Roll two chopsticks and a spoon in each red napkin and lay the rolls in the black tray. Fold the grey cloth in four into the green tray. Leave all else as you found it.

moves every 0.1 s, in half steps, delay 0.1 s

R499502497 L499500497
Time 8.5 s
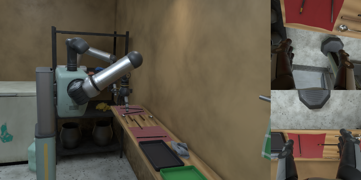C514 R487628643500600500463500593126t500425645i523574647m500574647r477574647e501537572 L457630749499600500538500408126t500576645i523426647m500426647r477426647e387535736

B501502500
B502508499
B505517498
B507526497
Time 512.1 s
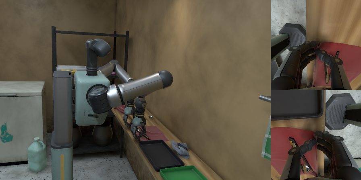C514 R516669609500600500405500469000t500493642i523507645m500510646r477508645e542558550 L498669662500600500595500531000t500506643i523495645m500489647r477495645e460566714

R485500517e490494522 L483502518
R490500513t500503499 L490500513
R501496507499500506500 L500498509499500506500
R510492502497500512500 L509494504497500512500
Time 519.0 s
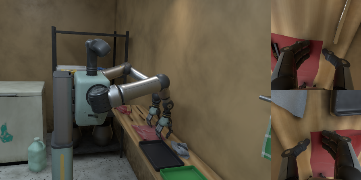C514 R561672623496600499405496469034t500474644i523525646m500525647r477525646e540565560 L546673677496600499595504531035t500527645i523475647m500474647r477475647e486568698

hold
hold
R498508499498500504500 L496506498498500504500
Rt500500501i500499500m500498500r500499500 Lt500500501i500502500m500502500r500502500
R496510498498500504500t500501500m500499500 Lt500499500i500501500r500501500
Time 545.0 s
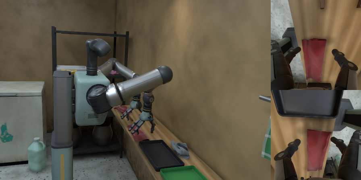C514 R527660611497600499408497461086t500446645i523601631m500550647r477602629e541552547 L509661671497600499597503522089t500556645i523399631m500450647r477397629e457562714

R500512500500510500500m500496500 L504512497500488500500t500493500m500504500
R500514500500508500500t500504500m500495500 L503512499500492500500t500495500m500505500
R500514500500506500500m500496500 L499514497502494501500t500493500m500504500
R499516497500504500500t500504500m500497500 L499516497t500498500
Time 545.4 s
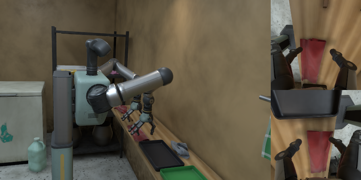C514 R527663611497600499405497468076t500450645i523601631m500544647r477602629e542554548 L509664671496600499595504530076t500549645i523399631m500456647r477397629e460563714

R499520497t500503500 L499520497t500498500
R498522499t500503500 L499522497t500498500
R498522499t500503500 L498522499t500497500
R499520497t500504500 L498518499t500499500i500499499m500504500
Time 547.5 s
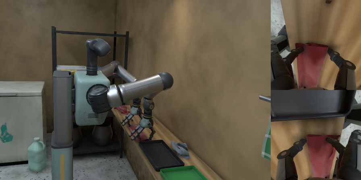C514 R528672612497600499405497469058t500461645i523599633m500536646r477602629e543561550 L509673671497600499595503531069t500544645i523397629m500458647r477399630e462568714

hold
Rt500501500
Rm500499500 Lm500501500
Rt500504500i500503497m500494500r500498502 Lt500496500i500502502m500507500r500500499
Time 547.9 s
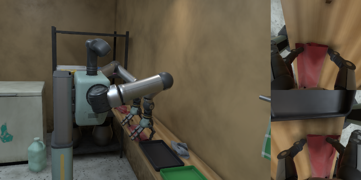C514 R528672612497600499405497469058t500461645i523599633m500536646r477603629e543561550 L509673671497600499595503530069t500544645i523397629m500458647r477399630e462568714

Rt500508499i500500499m500489498r500494505 Lt500492500i500506505m500512499r500503502
Ri500496503r500494505 L499502497i500506505r500506505
Rt500511499i500495504m500488498r500494505 Lt500487499i500506505m500514498r500505504
R498502499500500500500t500511499i500496503m500488498r500494505 L499502497499500497500t500487498i500506505m500513498r500504503
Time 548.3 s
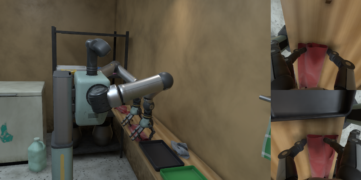C514 R528672612497600499405497469042t500466644i523593637m500526645r477597634e543561550 L510673671497600499595503531053t500539645i523403633m500469646r477406636e462567714

Rt500510498i500498502m500489498r500493505 Lt500487498i500506505m500512498r500503502
Rt500509499i500498501m500491499r500493505 L499502497t500490499i500507505m500509499r500502502
Rm500496500 Li500504503m500504500
R499502497501500498500m500500501r500496502 L500500496m500501500
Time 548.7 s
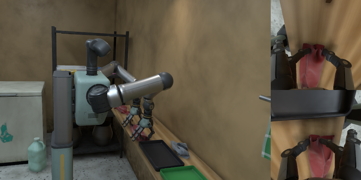C514 R528672612497600499405497469019t500477643i523589640m500514643r477590639e543561550 L510673670498600499595502531026t500526643i523410639m500482644r477411640e461568714

Rt500500501i500503498m500504502r500501499 Lt500500501i500497498m500497501r500496497
R498500499t500498501i500509493m500506502r500509493 Lt500502501i500495496m500495502r500492494
Rt500497502i500510492m500508503r500512491 Lt500503501i500489491m500493502r500488490
Rt500498502i500510492m500504502r500512491 Lt500500501i500489491m500497502r500490492
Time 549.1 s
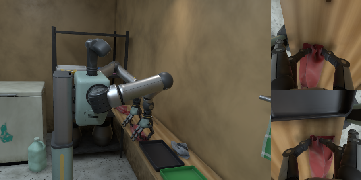C514 R528672612498600499405498469021t500478643i523592637m500517645r477590639e543561550 L510673670498600499595502531027t500525644i523408638m500480645r477407637e462568714

Rt500500501m500498500 L499500497501500498500t500499500m500503500r500494495
Rt500504499i500500501m500491497r500500499 Lt500495499i500496497m500510498r500502501
Rt500508498i500494505m500486496r500495504 L499502497t500491497i500504503m500515495r500506505
Rt500506499m500492498r500494505 Lt500493498i500508506m500509497r500506505
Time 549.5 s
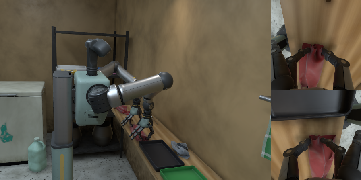C514 R528672612498600499405498469019t500479644i523601631m500515645r477600631e543561550 L510673670499600499595502531023t500523644i523399631m500483645r477401632e461568714

Rt500503499i500494505m500498500r500494505 Lt500496500m500503500r500506505
Rt500501500m500501501r500494505 Lt500499501i500507505m500498502r500506505
Rt500500501i500502499m500502502 Lt500500501i500506504m500497502r500505504
Rt500499501i500503497m500502502r500499500 Li500504502r500501500
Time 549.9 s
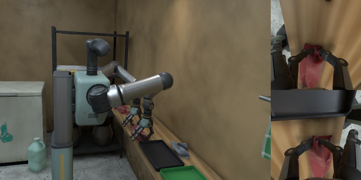C514 R528672612498600499405498469010t500483643i523593638m500511644r477594636e543561550 L510673670499600499595502531013t500519643i523407637m500488644r477406637e461568714

Ri500504496m500502501r500504497 Lt500500501i500499499m500498501r500496497
Ri500505496 Li500495497m500498501r500494495
Ri500507495r500503497 Li500494496r500493494
Rr500503497 Li500495496r500494495
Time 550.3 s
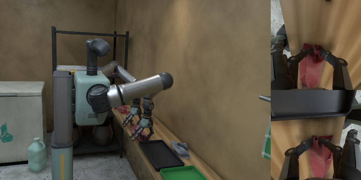C514 R528672612498600499405498469013t500482644i523594637m500513646r477597635e543561550 L510673670499600499595502531016t500519644i523407637m500485646r477406637e461568714

Ri500505496 Li500496497r500494495
Ri500503497 Li500496497
Ri500502498m500501501 Lr500495496
Rr500501499 Li500498498
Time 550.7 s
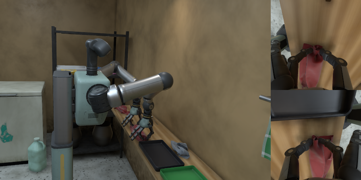C514 R528672612498600499405498469013t500482644i523600632m500513646r477599632e543561550 L510673670499600499595502531016t500519644i523403633m500485646r477404635e461568714

Ri500503497 Lr500496497
Rr500501499
Li500499499
hold
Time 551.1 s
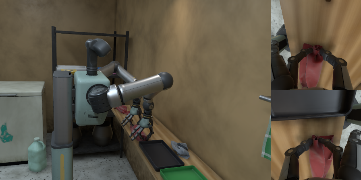C514 R528672612498600499405498469014t500482644i523597634m500514646r477600631e543561550 L510673670499600499595502531016t500519644i523401632m500485646r477400632e461568714

Lr500498498
Li500499500
hold
Rr500501500
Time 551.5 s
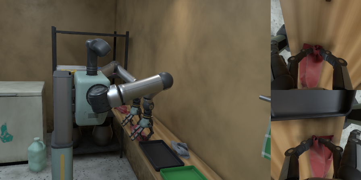C514 R528672612498600499405498469014t500482644i523597634m500514646r477600631e543561550 L510673670499600499595502531016t500519644i523399630m500485646r477401632e461568714

hold
Li500500499
hold
hold
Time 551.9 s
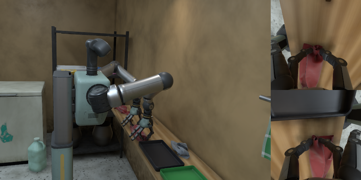C514 R528672612498600499405498469014t500482644i523597634m500514646r477601630e543561550 L510673670499600499595502531016t500519644i523400631m500485646r477401633e461568714

Rr500500499
hold
hold
hold
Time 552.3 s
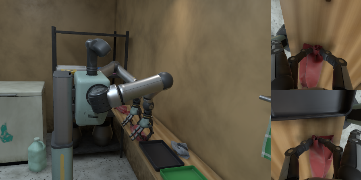C514 R528672612498600499405498469014t500482644i523597634m500514646r477598633e543561550 L510673670499600499595502531016t500519644i523403634m500485646r477401633e461568714

hold
hold
hold
hold
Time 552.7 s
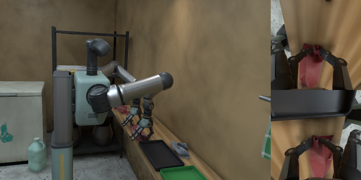C514 R528672612498600499405498469014t500482644i523597634m500514646r477597634e543561550 L510673670499600499595502531016t500519644i523403634m500485646r477401633e461568714

R498502499501500498500r500504497 Li500496497r500496497
Ri500507494m500501500 L499502497t500501500m500499500
Rm500502500 Lm500498501
Rt500500501i500505496m500501500r500504496 L499502497t500499501i500496496m500500501
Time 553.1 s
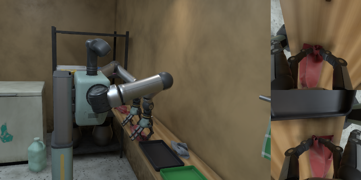C514 R528672612499600500405499469014t500482644i523599632m500514646r477599633e543561551 L510673670499600499595502531017t500519644i523401633m500485646r477399630e462568714

Rm500498499 L499502497501500498500t500498500m500502500
R499502497501500498500t500503499i500499501m500492498r500502498 Lt500495498i500499499m500508497r500503502
R498504499t500507497i500495504m500487495r500499501 L499504497t500491497i500502502m500514495r500506505
Rt500509497i500494505m500487495r500496504 Lt500491497i500505504r500506505
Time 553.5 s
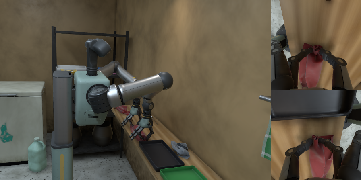C514 R528672612499600500405499469012t500482645i523602630m500512646r477599633e543560551 L510673670499600499595501531014t500518644i523401633m500486646r477399630e461568714

Ri500494505m500490496r500494505 L499502497501500498500i500506505r500506505
R499502497t500506498i500494505r500494505 Lt500493498i500506504m500508497r500506505
R499502497501500498500t500506498i500494505r500494504 Li500505503r500507505
Ri500493505r500496503 Li500503502r500507504
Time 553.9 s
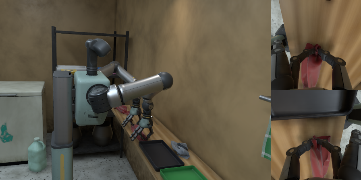C514 R528672612499600500405499469001t500487643i523596635m500505643r477593637e543561551 L510673670500600500595500531003t500513643i523408638m500492644r477406636e461568714

Rm500492497 Lr500504503
Lr500505503
Ri500498501 Lt500493498r500505503
Ri500498501 Lr500502501
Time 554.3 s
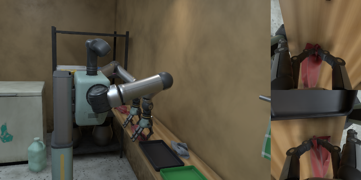C514 R528672612500600500405500469001t500487643i523589640m500505644r477589640e543561551 L510673670500600500595500531003t500513643i523414642m500492644r477414641e461568714

Rt500507498i500498501 Lm500509497r500502501
Ri500497502 Lr500502501
Ri500496502
Rm500491497 Lt500493497r500502501
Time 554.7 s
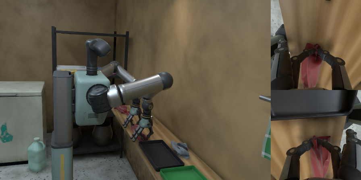C514 R528672612500600500405500469001t500487644i523586641m500506644r477589640e543560551 L510673670500600500595500531003t500513644i523414642m500492644r477416643e461568714

Lm500510496
Ri500498501
Rt500508497i500497501m500490496 Lr500501500
L499504497
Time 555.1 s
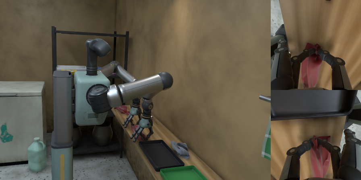C514 R528672612500600500405500469001t500487644i523582643m500505644r477589640e543560551 L510673670500600500595500531002t500513644i523414642m500493644r477418644e461568714

Ri500497501 Lr500502501
Ri500497501 Lr500503501
Ri500498501 L499502497
R500498500 L499500497
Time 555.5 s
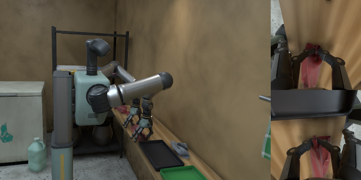C514 R528672612500600500405500469001t500487644i523579645m500505644r477589640e543560551 L510673670500600500595500531002t500513644i523414642m500493644r477420644e461568714

R500494500 L499494497r500501500
R500490500 L499490497
R500488500 L497488496t500492497
R500486500 L497486496
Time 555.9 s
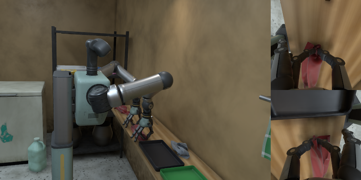C514 R528670613500600500405500469001t500487644i523578645m500505645r477589640e542559550 L510671670500600500595500531001t500512644i523413642m500494644r477423645e461567714

R500486500 L500486496
R500488500 L502488496
R500492500 L499492497
L499496497
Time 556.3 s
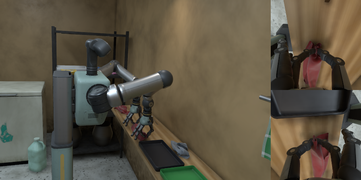C514 R529668613500600500405500469001t500487644i523578645m500505645r477589640e542558550 L510668669500600500595500531001t500512644i523413642m500493644r477423645e460566714

hold
R499500497 L498500499
hold
hold
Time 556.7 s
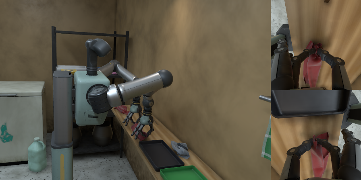C514 R529667613500600500405500469001t500487644i523578645m500505645r477589640e542557550 L510668669500600500595500531001t500512644i523413642m500493644r477423645e460566714

hold
hold
hold
hold
R499494497 L501494498
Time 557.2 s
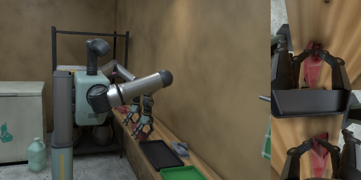C514 R529667613500600500405500469001t500487644i523578645m500505645r477589640e542557550 L510668669500600500595500531001t500512644i523413642m500493644r477423645e460566714

R501488498 L501488498
R502482496e493480497 L502482496
R504480497 L502478496e497482496
R504478497 L502476496
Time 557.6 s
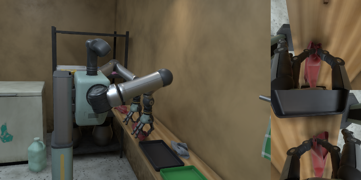C514 R529664613500600500405500469001t500487644i523578645m500505645r477589640e541555549 L510665669500600500595500531001t500512644i523413641m500493644r477423645e460565714

R504476497 L503476495
R504478495 L504478495
R507478494 L506478496
R511478492 L509478491
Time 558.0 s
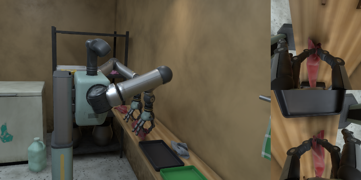C514 R530659613500600500405500469001t500487644i523578645m500505645r477589640e540551547 L511659669500600500595500531001t500512644i523413641m500493644r477423645e459561713

R513480486 L513478486
R516480481 L516480481
R519480478 L518480475
R517484477 L517482477
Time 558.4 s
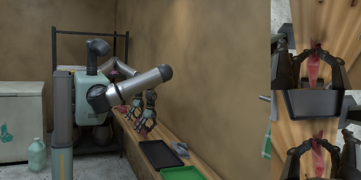C514 R533654610500600500405500469001t500487644i523578645m500505645r477589640e540549543 L514655666500600500595500531001t500512644i523413641m500493644r477423645e461559711

R514488480 L514486480
R508492488 L508494488
hold
hold
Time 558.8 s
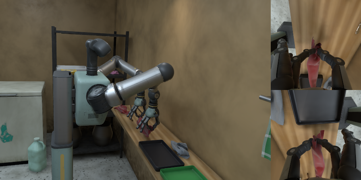C514 R537651607500600500405500469001t500487644i523578645m500505645r477589640e540547539 L518652662500600500595500531001t500512644i523413641m500493644r477423645e465557709

L498500499
hold
R500502496 L500500496
R508498484 L508496484
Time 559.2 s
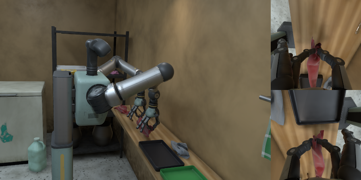C514 R537651607500600500405500469001t500487644i523578645m500505645r477589640e540547539 L518652663500600500595500531001t500512644i523413641m500493644r477423645e465557709

R516494470 L516492470
R523490456 L523490456e540482468
R527488448 L527488448
R527490447 L527490447
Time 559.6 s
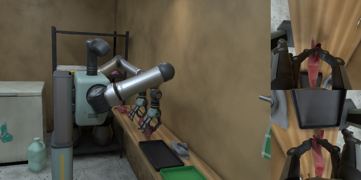C514 R541649600500600500405500469001t500487644i523578645m500505645r477589640e541545530 L522650656500600500595500531001t500512644i523413641m500493644r477423645e473553703

R525494448 L526494446
R524498445e496492452 L526496446
R523500442e494492451 L525498443
R525500439e494498446 L523500438
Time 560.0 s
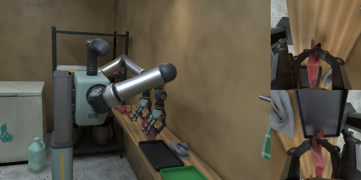C514 R547648588500600500405500469001t500487644i523578645m500505645r477589640e541544518 L528649644500600500595500531001t500512644i523413641m500493644r477423645e483552695

R525500434e492500441 L523502433
R524502430 L524502430
R524502430 L525500428
R524502430 L524500430
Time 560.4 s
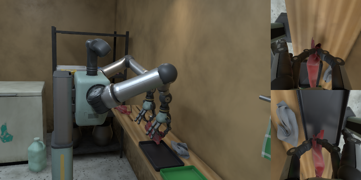C514 R552648575500600500405500469001t500487644i523578645m500505645r477589640e539545508 L533649631500600500595500531001t500512644i523413641m500493644r477423645e491552686

R525500428 L525500428e540496435
R524500430e487518439 L524500430e536494433
R524500431e489526439 L524500431
R522502435e485520447 L524502436
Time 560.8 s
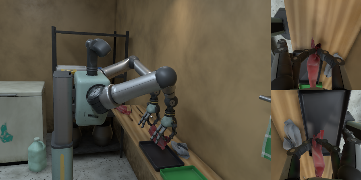C514 R558648559500600500405500469001t500487644i523578645m500505645r477589640e536547493 L539649615500600500595500531001t500512644i523413641m500493644r477423645e499552672

R520502443e483510457 L520502443
R518500449e483506465 L516500448
R515500454 L515500454
R513500464 L513502462
